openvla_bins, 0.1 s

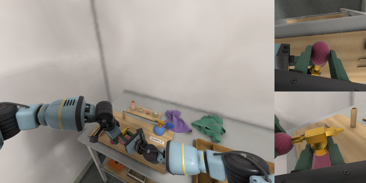R -78 248 640, -71 -17 69, 68 -42 60, 29. L -122 248 574, 6 79 61, -72 -39 58, 35. Base. Camera 649, 0 -82 -57

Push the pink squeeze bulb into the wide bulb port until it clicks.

128 128 128 128 128 128 47 129 128 129 128 128 128 55 128 128 128
